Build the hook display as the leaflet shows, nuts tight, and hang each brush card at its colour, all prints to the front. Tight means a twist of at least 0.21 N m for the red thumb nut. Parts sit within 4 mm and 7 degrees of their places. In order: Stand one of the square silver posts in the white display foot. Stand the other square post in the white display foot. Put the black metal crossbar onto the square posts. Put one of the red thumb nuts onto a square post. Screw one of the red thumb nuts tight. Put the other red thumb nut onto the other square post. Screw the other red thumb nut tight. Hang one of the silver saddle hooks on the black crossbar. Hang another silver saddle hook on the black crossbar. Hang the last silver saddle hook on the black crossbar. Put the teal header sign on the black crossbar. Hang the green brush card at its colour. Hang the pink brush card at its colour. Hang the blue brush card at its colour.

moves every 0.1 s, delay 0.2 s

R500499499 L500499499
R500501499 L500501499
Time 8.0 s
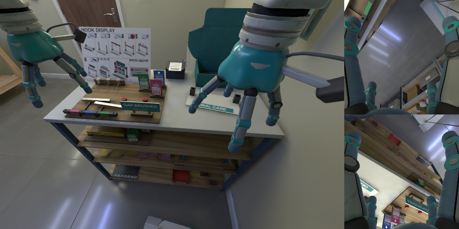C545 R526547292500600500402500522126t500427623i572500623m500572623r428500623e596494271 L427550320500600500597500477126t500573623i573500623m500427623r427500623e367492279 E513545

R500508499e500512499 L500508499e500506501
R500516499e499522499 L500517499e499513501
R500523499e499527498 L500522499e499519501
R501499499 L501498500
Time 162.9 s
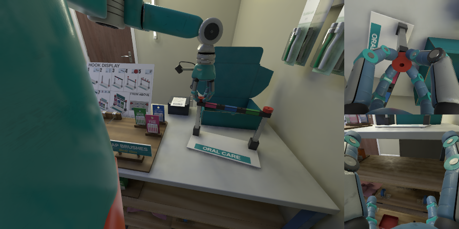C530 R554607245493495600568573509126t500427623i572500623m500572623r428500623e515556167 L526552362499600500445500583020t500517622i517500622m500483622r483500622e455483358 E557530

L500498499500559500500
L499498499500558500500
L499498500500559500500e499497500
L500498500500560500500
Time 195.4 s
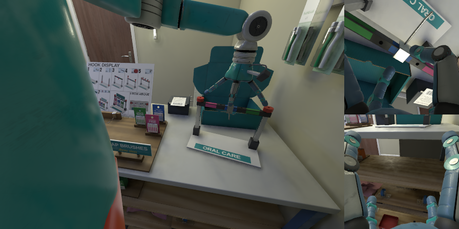C530 R553606245493495600568573509126t500427623i572500623m500572623r428500623e515556167 L551548352498600500447499415034t500524623i596500609m500477623r405500610e480483353 E557530

L500498500
hold
L498498500500499499500m500499500
L491496503499497499500
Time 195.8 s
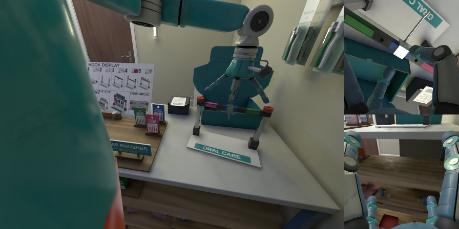C530 R553606245493495600568573509126t500427623i572500623m500572623r428500623e515556167 L551548352498600500447499415034t500524623i596500609m500477623r405500610e480483353 E557530

L482492508498495498500
L467489514498492497500
L454488519497489497500e451485512
L446490522497489497500
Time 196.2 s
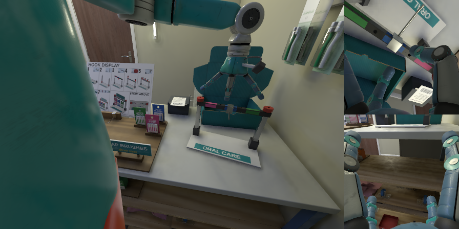C530 R553606245493495600568573509126t500427623i572500623m500572623r428500623e515556167 L546545354500600498452498413035t500524623i596500609m500476623r405500610e476482355 E557530

L443494523497490498500
L442499523498492498500
L442503524499494498500
L442506523499495499500
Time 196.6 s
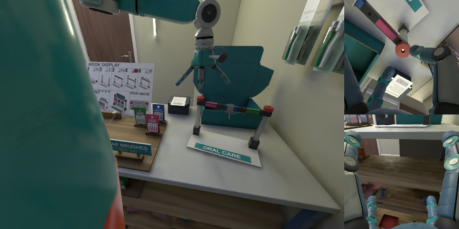C530 R553606245493495600568573509126t500427623i572500623m500572623r428500623e514556167 L519542365505600494467496406035t500524623i596500609m500476623r405500610e446474358 E557530

L442508522499496500500
L442510522499497500500
L443512522500498500500
L443515521
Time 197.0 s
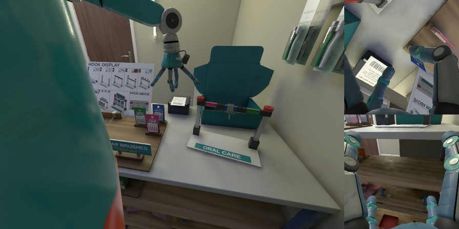C530 R554606245493495600568573509126t500427623i572500623m500572623r428500623e515556167 L494546375507600493473495404035t500524623i596500609m500476623r405500610e427467354 E557530

L443516519
L444517519
L444519518501501501500
L444521517502502502500
